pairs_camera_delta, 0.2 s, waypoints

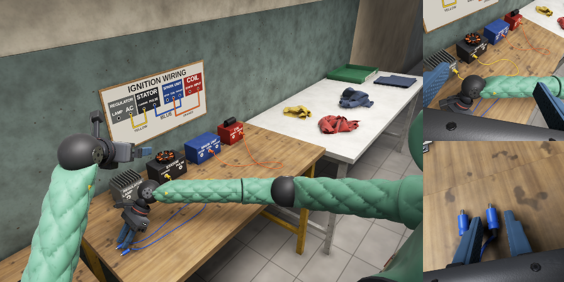R -326 372 1065, -47 88 -4, -67 -32 67, 29. L -234 22 817, 21 -2 98, 98 8 -20, 110. Camera 830, -6 -88 -47

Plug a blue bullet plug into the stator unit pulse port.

R: position x=+1 y=+0 z=+0 rotation rx=+0.0 ry=-0.2 rz=+0.4 grip=-29 | L: rotation rx=+0.0 ry=+0.0 rz=+0.1
